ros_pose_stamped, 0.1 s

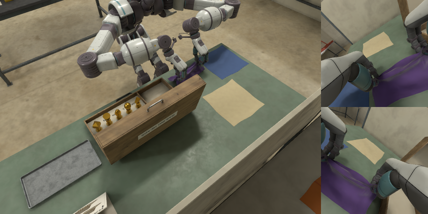R 661 -113 71, 1 0 -100, 99 16 1, 0, tips 22 50 152, 29 68 154, 6 64 153. L 633 80 71, 0 -1 -100, -99 -14 0, 0, tips 23 -49 152, 31 -69 154, 6 -66 153. Base. Camera 1421 -769 1056, -51 33 -79, 58 81 -4
right_pose: {position: {x: 0.6611, y: -0.1126, z: 0.0711}, orientation: {x: 0.647, y: 0.763, z: 0.006, w: 0.005}}
right_gripper: {position: 0.0000}
right_thumb: {thumb_x: 0.0218, thumb_y: 0.0501, thumb_z: 0.1517}
right_index: {index_x: 0.0294, index_y: 0.0676, index_z: 0.1542}
right_middle: {middle_x: 0.0062, middle_y: 0.0638, middle_z: 0.1527}
left_pose: {position: {x: 0.6327, y: 0.0805, z: 0.0711}, orientation: {x: 0.756, y: -0.654, z: 0.001, w: 0.003}}
left_gripper: {position: 0.0000}
left_thumb: {thumb_x: 0.0232, thumb_y: -0.0494, thumb_z: 0.1517}
left_index: {index_x: 0.0309, index_y: -0.0688, index_z: 0.1538}
left_middle: {middle_x: 0.0057, middle_y: -0.0665, middle_z: 0.1531}
base: {forward: 0.0000, left: 0.0000, turn_left: 0.000}

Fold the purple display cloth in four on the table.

right_pose: {position: {x: 0.6555, y: -0.1123, z: 0.0933}, orientation: {x: 0.653, y: 0.757, z: 0.005, w: 0.005}}
right_thumb: {thumb_x: 0.0246, thumb_y: 0.0702, thumb_z: 0.1433}
right_index: {index_x: 0.0288, index_y: 0.0518, index_z: 0.1477}
right_middle: {middle_x: 0.0061, middle_y: 0.0597, middle_z: 0.1506}
left_pose: {position: {x: 0.6336, y: 0.0816, z: 0.0933}, orientation: {x: 0.739, y: -0.674, z: 0.001, w: 0.002}}
left_thumb: {thumb_x: 0.0240, thumb_y: -0.0694, thumb_z: 0.1435}
left_index: {index_x: 0.0295, index_y: -0.0536, index_z: 0.1477}
left_middle: {middle_x: 0.0065, middle_y: -0.0613, middle_z: 0.1506}
base: {forward: 0.0000, left: -0.0001, turn_left: 0.000}
